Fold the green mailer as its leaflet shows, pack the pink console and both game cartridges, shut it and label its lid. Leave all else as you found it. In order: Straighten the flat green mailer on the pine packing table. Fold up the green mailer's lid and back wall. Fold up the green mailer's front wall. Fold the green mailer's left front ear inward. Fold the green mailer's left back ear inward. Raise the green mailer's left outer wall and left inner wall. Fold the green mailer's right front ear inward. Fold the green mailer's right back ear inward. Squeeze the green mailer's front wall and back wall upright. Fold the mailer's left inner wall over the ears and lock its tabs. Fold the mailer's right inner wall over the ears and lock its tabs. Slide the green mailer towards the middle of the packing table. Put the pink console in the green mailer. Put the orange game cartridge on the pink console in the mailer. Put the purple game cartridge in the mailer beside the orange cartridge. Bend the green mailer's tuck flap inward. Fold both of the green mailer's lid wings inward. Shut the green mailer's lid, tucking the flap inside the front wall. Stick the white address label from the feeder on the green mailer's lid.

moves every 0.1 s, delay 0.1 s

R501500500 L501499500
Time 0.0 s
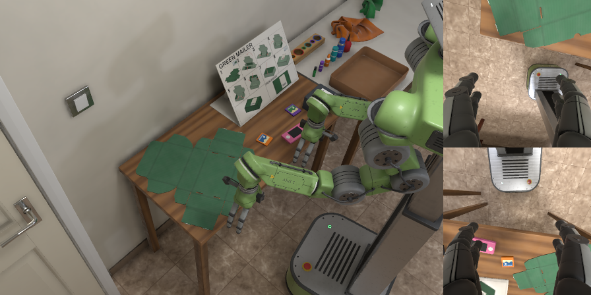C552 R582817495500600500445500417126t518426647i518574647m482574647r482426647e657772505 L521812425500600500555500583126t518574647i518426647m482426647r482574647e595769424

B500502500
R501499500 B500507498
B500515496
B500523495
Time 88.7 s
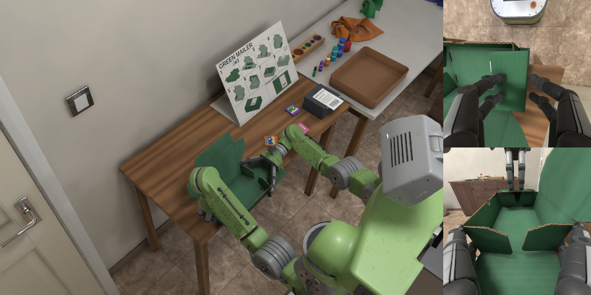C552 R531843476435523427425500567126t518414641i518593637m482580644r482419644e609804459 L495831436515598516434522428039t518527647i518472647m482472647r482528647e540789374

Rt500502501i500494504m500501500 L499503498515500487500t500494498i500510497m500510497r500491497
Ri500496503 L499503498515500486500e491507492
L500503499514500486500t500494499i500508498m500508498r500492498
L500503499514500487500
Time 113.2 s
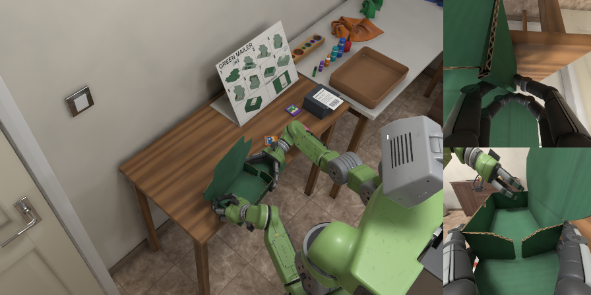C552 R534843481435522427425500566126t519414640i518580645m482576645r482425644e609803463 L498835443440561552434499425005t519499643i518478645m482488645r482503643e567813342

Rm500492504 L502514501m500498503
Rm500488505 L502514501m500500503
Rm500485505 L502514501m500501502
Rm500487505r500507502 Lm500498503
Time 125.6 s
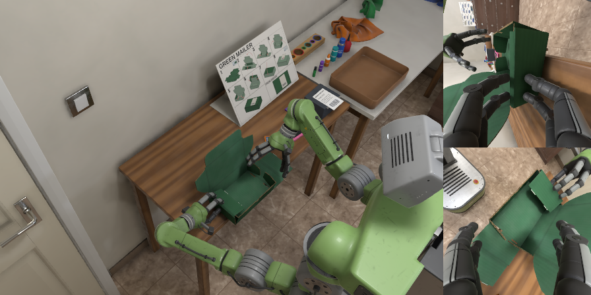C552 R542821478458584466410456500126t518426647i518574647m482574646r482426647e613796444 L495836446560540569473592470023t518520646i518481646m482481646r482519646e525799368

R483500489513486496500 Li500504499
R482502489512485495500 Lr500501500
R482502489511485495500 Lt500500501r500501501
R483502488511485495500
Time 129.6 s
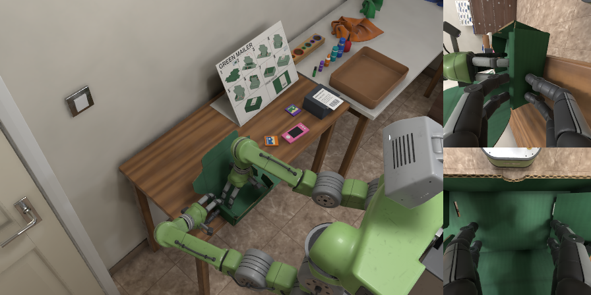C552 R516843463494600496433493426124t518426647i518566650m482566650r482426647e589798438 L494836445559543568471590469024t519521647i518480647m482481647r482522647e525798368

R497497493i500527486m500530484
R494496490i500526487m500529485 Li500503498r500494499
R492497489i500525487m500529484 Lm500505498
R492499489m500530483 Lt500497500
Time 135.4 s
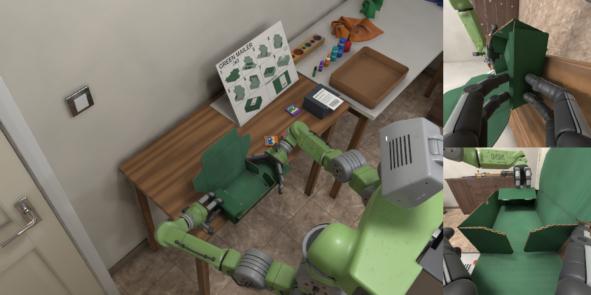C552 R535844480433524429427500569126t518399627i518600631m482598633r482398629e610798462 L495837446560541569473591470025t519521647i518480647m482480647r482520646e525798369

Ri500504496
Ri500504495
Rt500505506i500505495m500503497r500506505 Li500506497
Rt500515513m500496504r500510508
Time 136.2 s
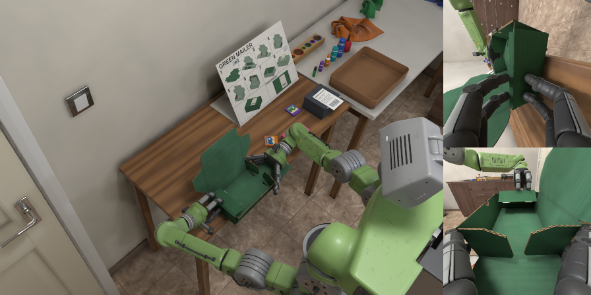C552 R535843479433522429427500568126t519412639i518602630m482590639r482412639e610798461 L495837446560541569473591470024t519520647i518480646m482480647r482519647e525798368

Rt500503502i500488510m500494504r500511506
Rt499500500i500490507m500494503r500509505
Rt500498499m500499500 Li500507499
Rt500500499i500492505m500503498r500509504
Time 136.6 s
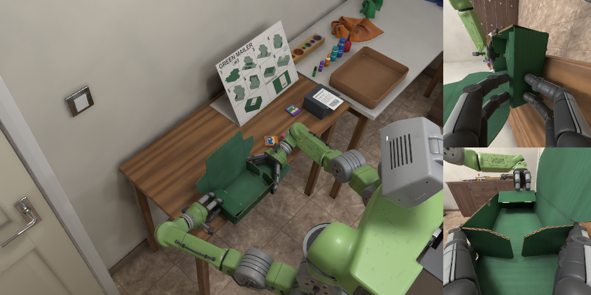C552 R535843480433522429427500569126t518413640i518591638m482584643r482421644e610798462 L495837446560541569472591470024t519520647i518480646m482480647r482519647e525798368

hold
Lr500501500
hold
hold
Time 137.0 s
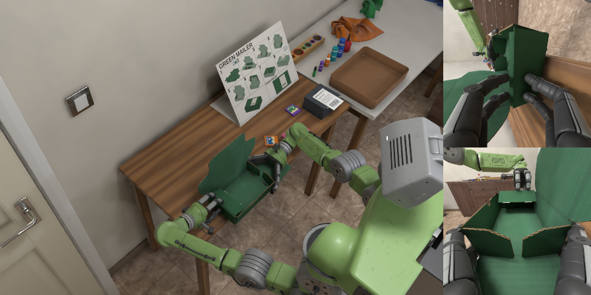C552 R535843480433522429427500569126t518414640i518589640m482588641r482423645e610798462 L495837446560541569472591470024t519520647i518480647m482480647r482520646e525798368

Lr500501501
Ri500496502r500505502 L503503499t500503500i500503498m500503498r500504501
R500500499i500499501r500502501 L505500497498502501500t500506500i500500498m500500498r500507501
Ri500501500r500499500e500503499 L508498495496503502500t500507500i500499499m500499499r500508501
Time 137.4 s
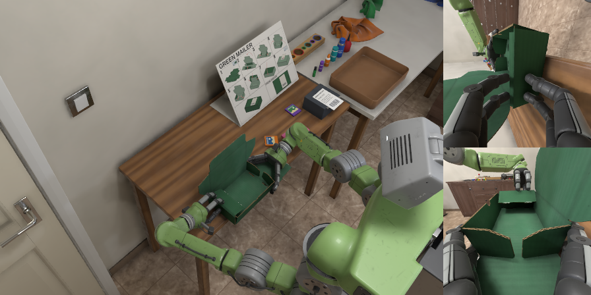C552 R535843480433522429427500568126t518414640i518588640m482588640r482423645e610798462 L495836446560541568472591469025t519521647i518480646m482480646r482521646e525798368

R501499500t500498499i500502499m500502499r500498499 L512497493495503503500t500503500i500498499m500498500
Rt500497498i500501499m500503498r500498499 L515497492495502505500m500497500r500504500
Rt500497498i500502499m500503498r500499499 L515500492494501506500t500499500i500496501m500496501r500501500
Rt500497498i500503498r500499499 L513503494492500507500t500499500r500499500
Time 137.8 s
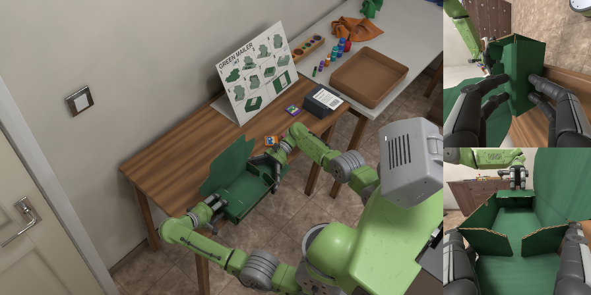C552 R535844480434523429427500568126t518411638i518590639m482590639r482419644e610799462 L500836443560550563466587464031t519526647i518478645m482478645r482529647e530798367

Rt500498498i500503497m500502498 L510505498490500509500r500498500
Rt500505502i500510490m500491503r500504501 L507506501489501511500t500499500r500497500
Rt500509505i500504495m500478509r500510504 L506506502488501512500
Rt500511506i500501498m500476509r500514505 L505506503487500513500r500497499
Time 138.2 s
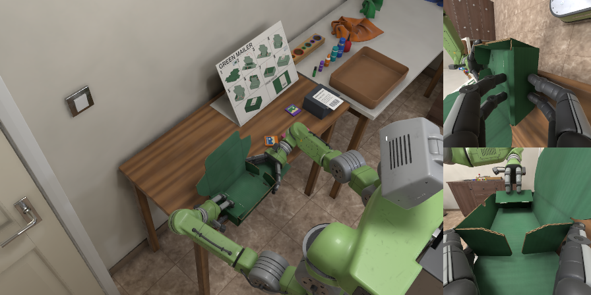C552 R535844480433522429427500568126t518411637i518595635m482585642r482420643e610799462 L503839442551567554454575452034t519525647i518475646m482475646r482527647e536798366

Rt500507504i500496502m500484506r500511505 L504505503486500513500
Ri500495502r500512505 L504503503487500512500r500497499
Rt500502501i500496501m500485505r500514505 L502501501492500507500r500498500
Rt500503501i500498500m500484505r500517506 L501500500
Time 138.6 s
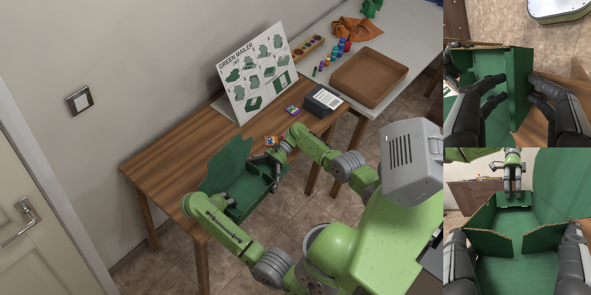C552 R535843480433522429427500569126t518419642i518590640m482576646r482423645e610799462 L505841443538583540443555439034t519525647i518474647m482475646r482525646e539797369

Rt500506502i500500498m500481506r500516505 L500500499500500501500
Rt500502501i500505496m500486505r500511504
R500499498t500494498i500496501m500510494r500491495
Rm500511493r500489494 L501500500
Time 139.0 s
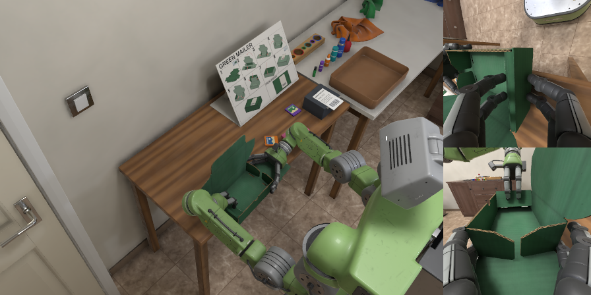C552 R535844480433523429427500569126t518423643i518590638m482575646r482424645e610799462 L504841443537584539442554439034t519525647i518474647m482475646r482525646e540797369

Ri500494503m500512493r500489494
Rm500506496r500495497
Rt500498499i500499501m500502499 Lt500497500m500502500r500500501
Rt500495496i500502498m500502498r500498498 L502500499497498503500t500495500i500500501m500504500
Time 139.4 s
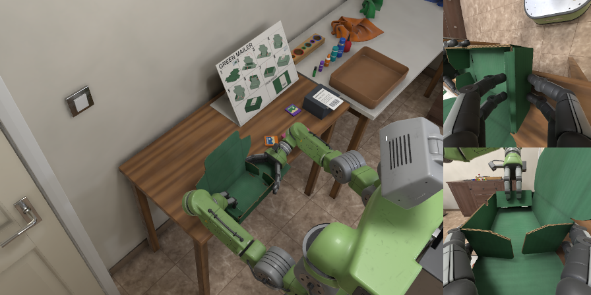C552 R535844480433522429427500568126t518415641i518586640m482587639r482414639e610799461 L504841443537584539442554439034t519525647i518474647m482475646r482525646e540797369

L502501499493496506500t500495500
Rt500496497m500501499 L502501500491496508500t500496498i500508498m500507498r500491497
Ri500501499 L501501500491498508500t500487495i500522492m500520493r500478492
Rt500501500 L501503499491500508500t500479491i500533485m500532486r500468485
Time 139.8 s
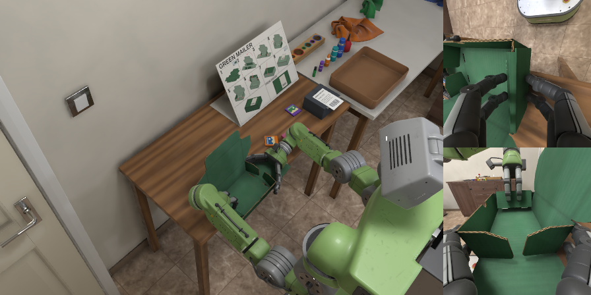C552 R535843480433522429427500568126t518410637i518588638m482588638r482412638e610799461 L505841443528591532441542431027t518521646i518477646m482478646r482521646e542797370

Rt500502501 L500503499491500508500t500479490i500530485m500530485r500470485
L500503498492500507500i500526488m500527487r500473487
Rt500501501 L499504498493500506500
L499505497493500505500i500524489m500525488
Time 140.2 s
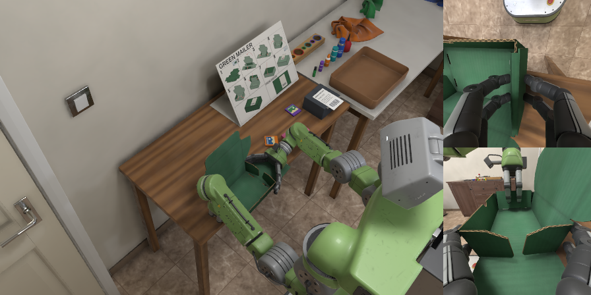C552 R535843480433522429427500568126t518412637i518588637m482588638r482412638e610799461 L504842443518596521437527427017t518517645i518484644m482484643r482517644e543796372

L499507497494500505500r500473487
L499508497494500505500
L499509496495500504500i500523491m500523490r500473486
L499509496496500502500
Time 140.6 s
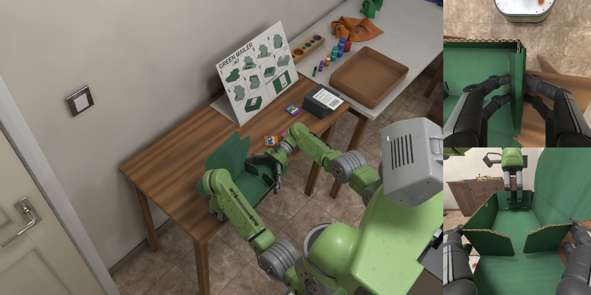C552 R535843480433522429427500568126t518412638i518588637m482588638r482412638e610799462 L504842443511598514435518426016t519517645i518485642m482485642r482517645e544795374

L498509496496500501500i500524489m500524489
L499507496497500501500
L499504496
L500502496
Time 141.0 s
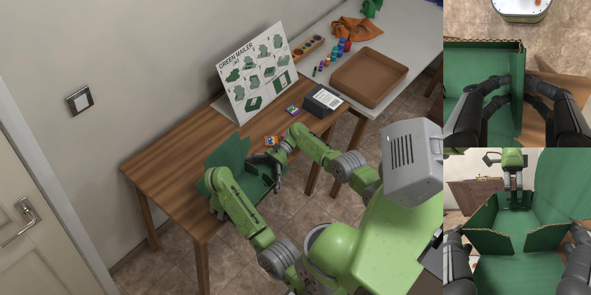C552 R535844480433522429427500568126t518412638i518588637m482588638r482412638e610799462 L504842443509599512435515425016t519517645i518485642m482486642r482517645e544795375

L500501497
L501500497
hold
hold
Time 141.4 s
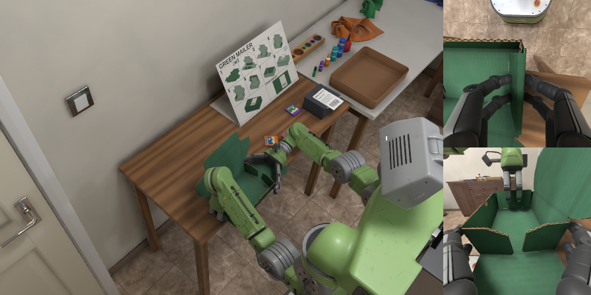C552 R535844480433523429427500568126t518412638i518588637m482588638r482412638e610799461 L504842442509599511435514425016t519517645i518485642m482486642r482518645e544794375

hold
Rt500500501i500495504m500495504r500505504
hold
Ri500495504m500495504r500505504
Ri500496503m500494504r500506504
